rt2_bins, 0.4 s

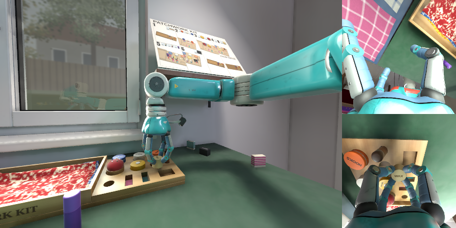R 453 -219 841, 0 -1 -100, -51 86 -1, 26, tips 0 -20 122, 20 0 122, 0 19 123, -19 0 123. L 441 251 968, 0 1 -100, 88 -47 0, 67, tips 0 40 124, 96 0 109, 0 -40 123, -96 0 109. Base. Head -36 2. Camera 152 -53 985, 81 -59 -4, -59 -81 0

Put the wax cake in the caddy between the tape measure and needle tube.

0 145 128 125 128 128 128 234 128 128 128 128 128 128 128 128 128 128 128 128 128 128 128 128 128 128 121 128 128 128 128 128 128 128 128 128 128 128 128 128 128 128 128 128
